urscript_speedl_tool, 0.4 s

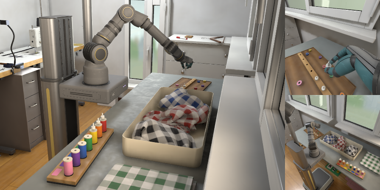R 277 414 1761, 2 78 62, 100 0 -3, 5, tips 14 26 105, 13 49 105, 5 38 54. Base. Camera 580, 1 32 95, 100 -2 0

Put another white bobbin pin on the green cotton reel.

speedl(in_tool([-0.123, -0.042, -0.100, -0.07, -0.03, 0.10]), a=5)
rq_move(255)
set_thumb([0.000, -0.010, 0.005])
set_index([-0.002, 0.009, 0.006])
set_middle([0.000, -0.001, -0.003])
set_base([0.000, 0.000, 0.000])
